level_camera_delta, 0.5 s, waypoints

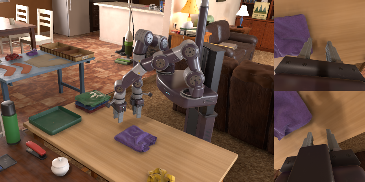R 38 822 1488, 3 100 -1, -46 2 89, 43. L -78 807 1399, -4 99 9, -57 -10 82, 42. Base. Camera 1711, 2 40 91, 100 -5 0

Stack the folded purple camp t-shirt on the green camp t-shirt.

R492509485500480498500 L499515473494486496500 B500500500
